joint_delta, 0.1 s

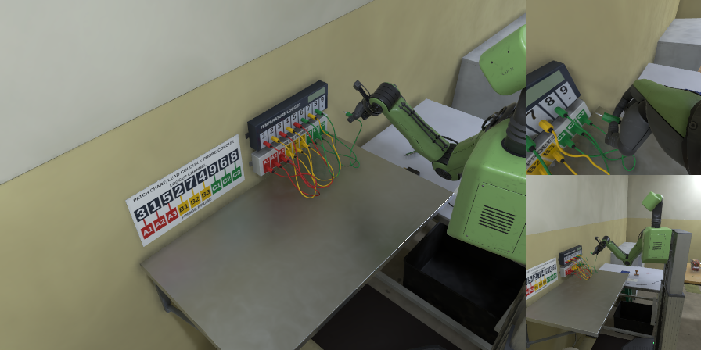R joints 24 28 116 -105 97, 564 -357 189, 60 16 -79, 9 -99 -13, 1, tips 18 35 106, 19 57 107, 7 45 63, -10 43 56. Torso joints 778. Base. Camera 25 794 1030, 48 -59 -65, -81 -57 -8

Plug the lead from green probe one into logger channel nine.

R612468344429473499t503522486i505479485m500500500r500500500 B500500500
